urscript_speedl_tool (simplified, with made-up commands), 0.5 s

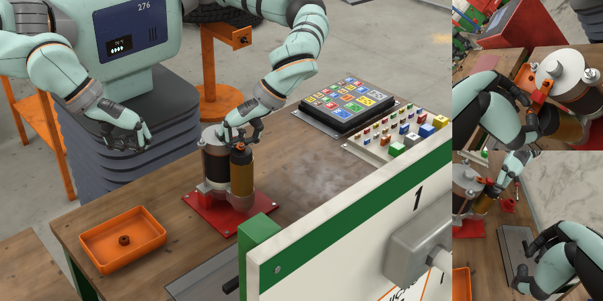R -187 543 726, 0 100 0, 98 0 -20, 6, tips 14 26 91, 15 52 91, 5 37 62. L 8 611 826, 0 100 1, 97 0 22, 6, tips 14 -27 90, 15 -53 92, 6 -37 58. Base. Camera 795, -2 60 80, 100 3 0

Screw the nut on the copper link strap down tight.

right: speedl(in_tool([0.002, 0.001, -0.001, 0.00, 0.00, 0.00]), a=5)
right: rq_move(236)
right: set_thumb([0.000, 0.000, 0.000])
right: set_index([0.000, 0.000, 0.000])
right: set_middle([0.000, 0.000, 0.000])
left: speedl(in_tool([0.000, 0.004, -0.001, 0.00, -0.01, -1.73]), a=5)
left: rq_move(243)
left: set_thumb([0.000, -0.005, 0.000])
left: set_index([0.000, 0.007, 0.000])
left: set_middle([-0.002, 0.000, 0.003])
set_base([0.000, 0.000, 0.000])
